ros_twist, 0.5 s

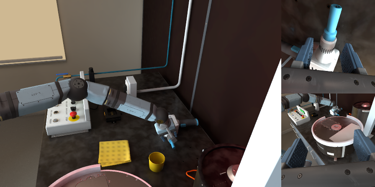R 607 -127 457, -13 99 -7, 99 14 9, 94. L 572 929 64, 20 36 -91, -74 -56 -38, 56. Camera 851 80 866, -40 75 -53, 87 49 3

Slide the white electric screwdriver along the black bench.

right_twist: {linear: {x: 0.000, y: 0.000, z: 0.000}, angular: {x: 0.00, y: 0.00, z: 0.00}}
right_gripper: {position: 0.094}
left_twist: {linear: {x: 0.011, y: 0.021, z: -0.049}, angular: {x: 0.00, y: 0.01, z: 0.02}}
left_gripper: {position: 0.056}
